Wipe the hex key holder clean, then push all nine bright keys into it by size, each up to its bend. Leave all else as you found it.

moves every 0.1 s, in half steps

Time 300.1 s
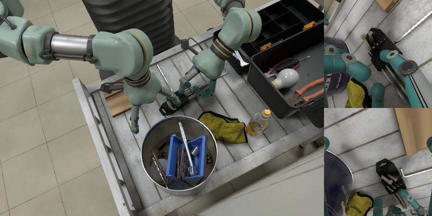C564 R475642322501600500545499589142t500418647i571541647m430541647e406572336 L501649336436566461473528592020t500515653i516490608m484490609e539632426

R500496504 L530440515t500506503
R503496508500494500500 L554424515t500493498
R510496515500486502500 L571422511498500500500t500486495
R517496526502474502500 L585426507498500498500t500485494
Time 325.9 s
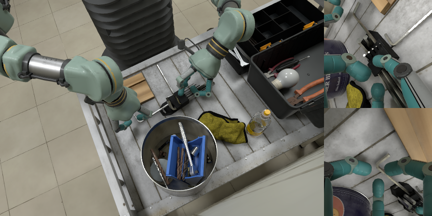C564 R461651316507600505564492577021t500481632i516510633m484510633e392580336 L499651337437564457473534590010t500499646i516490608m484490609e537635429

R475494490502510500500
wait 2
Lt500526509
R500498502
Rt500501501
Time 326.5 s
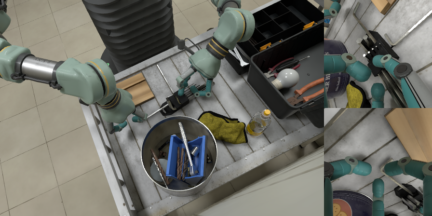C564 R459650315507600505566492575021t500481632i516510633m484510633e389580336 L499651337437564457473534590010t500499646i516490608m484490609e537635429

Rt500509503i497498502m503498502
Rt500525507i498501514m501499514
Rt500539503i499503520m499500520
Rt500541494i497503517m500499517
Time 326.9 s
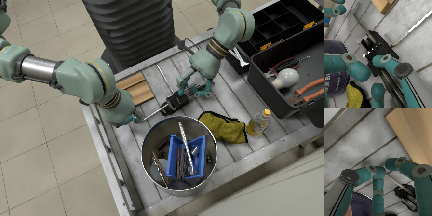C564 R459650315507600505566492575020t500512640i517512650m482510650e389580336 L499651337437564457473534590010t500499646i516490608m484490609e537635429

hold
Rt500512494
Rt500505497i497498500m503498500
Rt500498501i497497497m503498497
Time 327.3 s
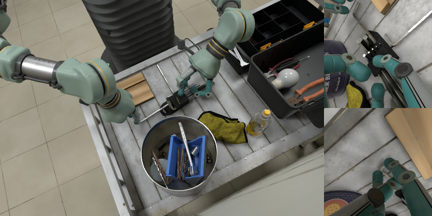C564 R459650315507600505566492575028t500532632i512512655m485508655e389580336 L499651337437564457473534590010t500499646i516490608m484490609e537635429

Rt500490506i497495486m505497486
Rt500476513i501496468m501499467
Rt500472513i505499460m497502460
Rt500481509i509503472m492505472 Lt500525509
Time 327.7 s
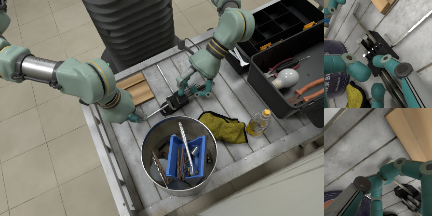C564 R459650315507600505566492575015t500515640i514505622m486505622e389580336 L499651337437564457473534590010t500499646i516490608m484490609e537635429

Rt500486507
Rt500491503i503503493m497503493
Rt500495501
R500500500i501501497m499501497
